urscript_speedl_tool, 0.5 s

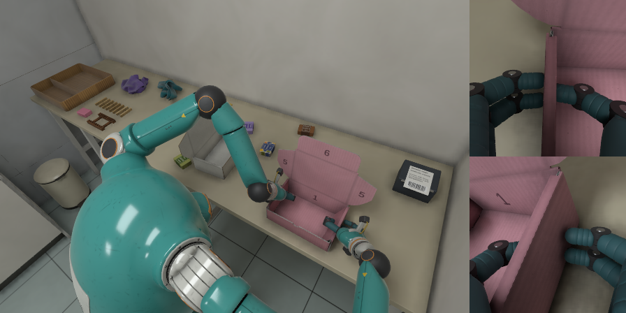R 276 825 463, -7 54 84, 91 38 -17, 31, tips 0 -24 129, 12 25 130, -12 24 130. L 107 816 597, 40 76 52, 80 -1 -60, 4, tips 0 12 128, 12 -10 129, -12 -10 129. Base. Camera 855, -7 71 70, 100 10 0

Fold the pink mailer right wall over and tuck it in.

speedl(in_tool([0.037, -0.007, -0.030, 0.00, 0.00, 0.00]), a=5) # right
rq_move(200) # right
set_thumb([0.000, -0.005, 0.003]) # right
set_index([0.000, -0.013, 0.001]) # right
set_middle([0.000, -0.008, 0.000]) # right
speedl(in_tool([0.000, 0.000, 0.000, 0.00, 0.00, 0.00]), a=5) # left
rq_move(255) # left
set_thumb([0.000, 0.000, 0.000]) # left
set_index([0.000, 0.000, 0.000]) # left
set_middle([0.000, 0.000, 0.000]) # left
set_base([0.000, 0.000, 0.000])
